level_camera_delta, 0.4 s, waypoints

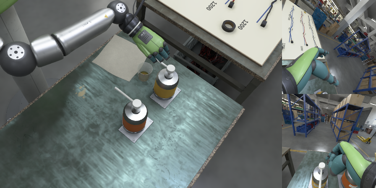R 151 723 570, 57 82 4, 52 -32 -79, 0, tips 21 44 80, 17 47 124, 6 44 75, -10 40 66, -22 39 60. L 125 491 851, 60 22 -77, -76 -14 -63, 96, tips 15 12 123, 21 -106 124, 4 -106 125, -13 -107 122, -28 -104 102. Camera 985, 7 87 49, 100 -8 0

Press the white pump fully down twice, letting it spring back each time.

R435459500500500500500t500500500i499501500m500500500r500500500l501500500 L500500500500500500500
